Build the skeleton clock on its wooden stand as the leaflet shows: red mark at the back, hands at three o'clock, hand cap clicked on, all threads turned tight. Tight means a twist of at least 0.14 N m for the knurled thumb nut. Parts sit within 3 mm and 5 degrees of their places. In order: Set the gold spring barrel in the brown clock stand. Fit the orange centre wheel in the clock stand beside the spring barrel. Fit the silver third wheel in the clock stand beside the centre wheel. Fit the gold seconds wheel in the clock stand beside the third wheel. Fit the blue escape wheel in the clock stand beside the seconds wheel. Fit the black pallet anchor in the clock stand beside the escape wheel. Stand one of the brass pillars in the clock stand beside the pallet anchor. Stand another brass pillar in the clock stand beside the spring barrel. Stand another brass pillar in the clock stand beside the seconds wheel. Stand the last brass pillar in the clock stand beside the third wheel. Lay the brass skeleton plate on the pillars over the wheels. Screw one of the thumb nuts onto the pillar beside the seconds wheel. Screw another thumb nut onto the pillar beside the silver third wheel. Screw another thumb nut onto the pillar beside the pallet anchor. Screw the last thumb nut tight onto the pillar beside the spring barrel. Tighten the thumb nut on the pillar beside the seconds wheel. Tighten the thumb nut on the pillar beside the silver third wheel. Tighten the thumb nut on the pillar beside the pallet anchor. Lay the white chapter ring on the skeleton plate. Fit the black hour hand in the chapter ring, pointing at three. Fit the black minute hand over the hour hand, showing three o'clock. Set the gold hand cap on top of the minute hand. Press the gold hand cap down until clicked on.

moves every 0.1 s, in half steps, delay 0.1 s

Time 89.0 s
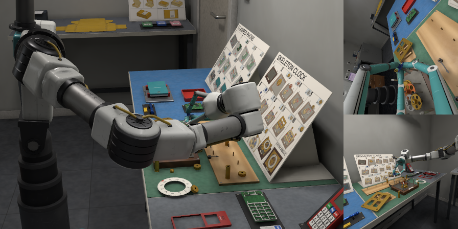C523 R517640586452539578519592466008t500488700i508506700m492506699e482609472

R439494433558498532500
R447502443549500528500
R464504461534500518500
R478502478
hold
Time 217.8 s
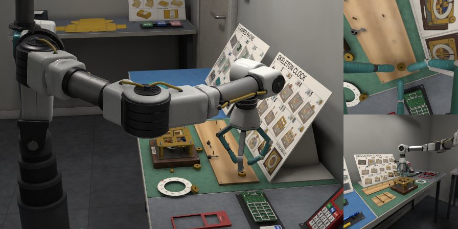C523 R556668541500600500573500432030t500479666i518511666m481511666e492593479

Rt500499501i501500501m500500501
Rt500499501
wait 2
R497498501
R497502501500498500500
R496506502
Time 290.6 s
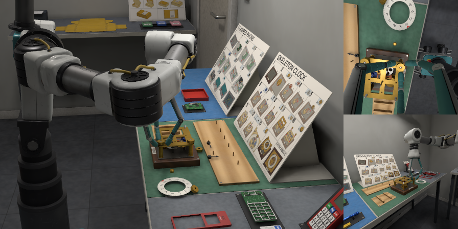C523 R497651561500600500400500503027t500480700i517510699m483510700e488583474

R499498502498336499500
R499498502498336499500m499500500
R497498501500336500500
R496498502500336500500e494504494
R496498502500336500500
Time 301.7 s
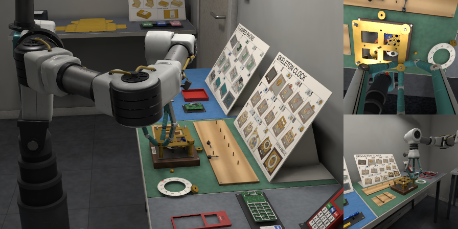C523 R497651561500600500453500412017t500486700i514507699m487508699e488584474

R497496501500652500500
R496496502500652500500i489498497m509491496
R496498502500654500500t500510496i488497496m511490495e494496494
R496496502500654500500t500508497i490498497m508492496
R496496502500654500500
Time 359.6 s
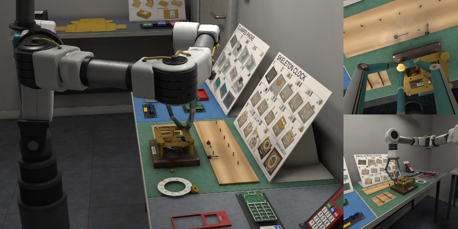C523 R516651592500600500423500436017t500486699i513506699m487508699e507584503

R496496502500654500500
R496496502500654500500
R496496502500654500500
R496496502500654500500
R495496504500654500500m511491495e498496499
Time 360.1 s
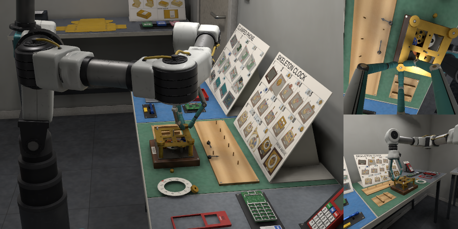C523 R516651591500600500405500532017t500486698i514505699m488510699e507583503

R495496504500654500500i483499495m509489495
R495496504500654500500i482502495m509488495
R497496505500648500500
R498496503500610500500
Ri483502495m511488495
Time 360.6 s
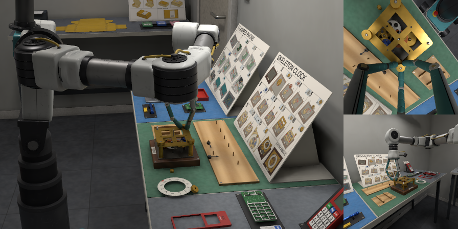C523 R515651591500600500476500597016t500486698i513503699m486509699e507582504

hold
hold
Ri482503495
R499498502500500500500
hold
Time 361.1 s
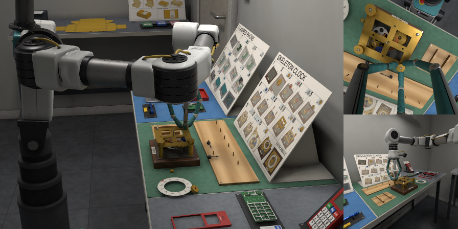C523 R515651591500600500495500600016t500486698i513503699m486509699e507582504

hold
Rt501508498m511487495
hold
Rt500505499i489500497m508491497
Rt500502499i496501499m503498499
Rt500499500i501500500m500501500
Rt500499500i501501500m499501500
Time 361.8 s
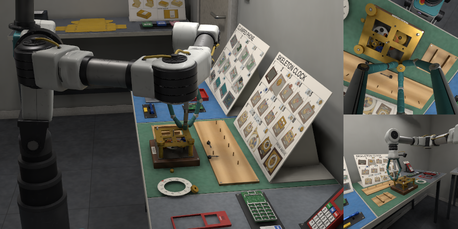C523 R516651591500600500494500600018t500485698i514503699m486509699e507583504

R496498502t500498500i501502500m498501500
Rt500498500i501502500m498501500
Ri501502500
Rt500499500i502502500
R497494501t500498500i502503500
R497478501i501503500
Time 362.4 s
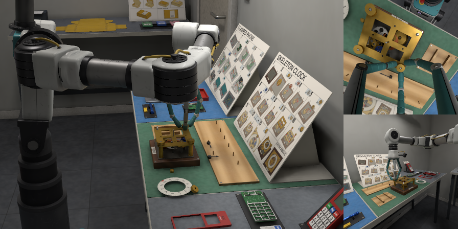C523 R515651591500600500494500600025t500482699i517507699m483511699e507583504

R497464501t500498501i500503500m499500500
R499466502
Rt500499501
hold
hold
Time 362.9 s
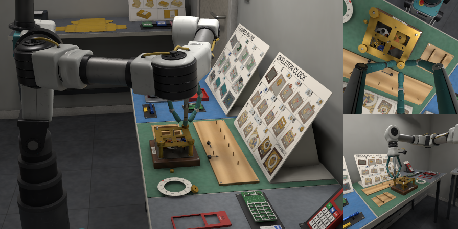C523 R515647591500600500494500600027t500480700i517510699m482511700e507581504

hold
R488484478502492501500t500497500i503502501m497501500
R481472449505482503500t500491500i508505501m493504500
R471476406507468507500t500486500i512507500m488506500
R462488371512454511500
R457506346515446513500
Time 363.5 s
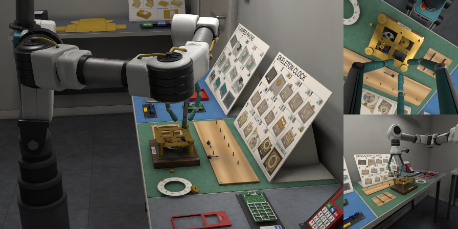C523 R513643583498600502484497599049t500468700i526515700m473515700e501581491

R452514335518440512500
R451518332519438511500
R450524334522438510500
R452542345522438510500
R457562363522442507500
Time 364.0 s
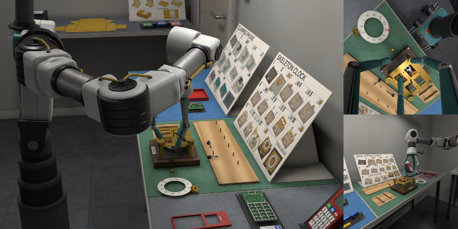C523 R504647552487598513448482584056t500465700i530517699m470517700e472587461

R469578399518452505500
R482582437512466503500
R490560469
R495534489
R497512498
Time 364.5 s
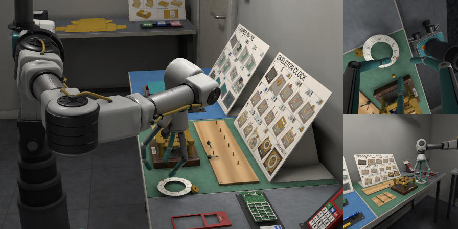C523 R499660536480596519430472565056t500465700i530517699m470517700e458588453

hold
hold
hold
R497506501
R497514501
R498520499
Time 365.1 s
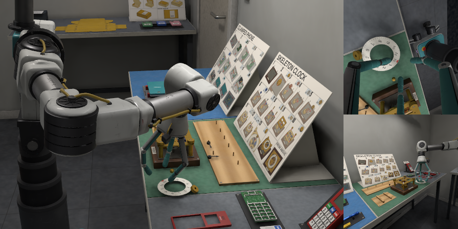C523 R499662535480596518429473565056t500465700i530517699m470517700e458589453

R497522501
R495516504
R492508509
R487502513
R484498513
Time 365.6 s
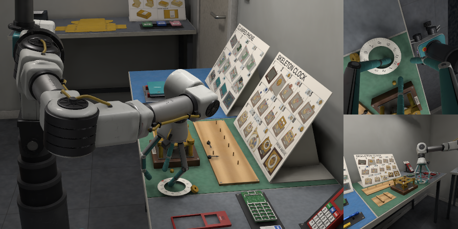C523 R498665536480596518429473565056t500466700i530517699m470517700e458589453

R484498513
R484498513
R486498514
R486498514
R486498514
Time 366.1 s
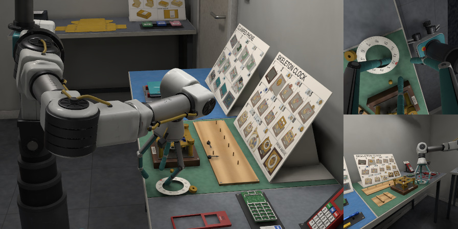C523 R495665538480596518429473565056t500465700i530517699m470517700e459589453

R487496513
R491490506t500500499
R497480501
R501470498
R502464497
